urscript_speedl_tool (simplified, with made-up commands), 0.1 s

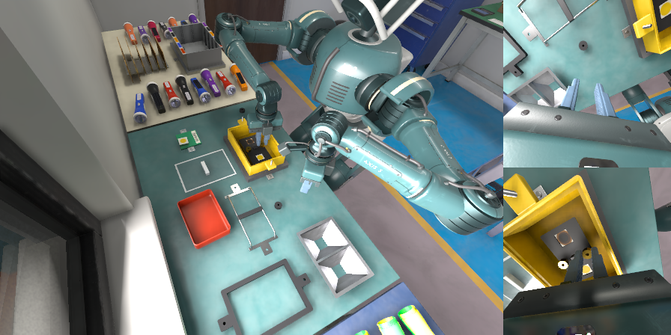R 72 640 596, 0 100 0, 98 0 20, 17. L 182 555 364, 0 100 0, 32 0 95, 30. Base. Camera 690, 4 80 60, 100 -5 0

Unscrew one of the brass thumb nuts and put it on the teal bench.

right: speedl(in_tool([0.001, 0.000, 0.000, -0.03, -0.06, -0.11]), a=5)
right: rq_move(255)
left: speedl(in_tool([0.000, 0.000, 0.000, 0.00, 0.00, 0.00]), a=5)
left: rq_move(186)
set_base([0.000, 0.000, 0.00])
